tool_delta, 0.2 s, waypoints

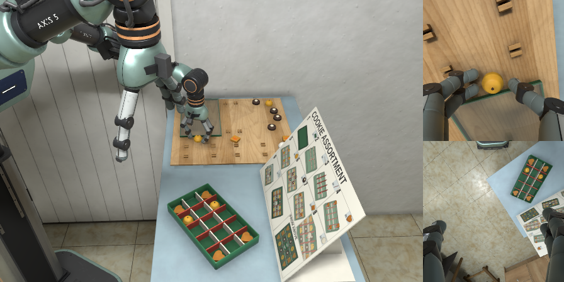R -100 361 489, 0 100 0, 48 0 88, 126, tips 0 -75 146, 12 74 147, -12 74 147. L -58 860 1095, 0 100 0, -94 0 33, 39, tips 0 28 145, 12 -28 146, -12 -27 146. Base. Camera 1741, 0 63 78, 100 0 0

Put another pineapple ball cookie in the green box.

R500500500i500500500m500500500 L500500505500500500500t500500500i500500500m500499500 B500500500
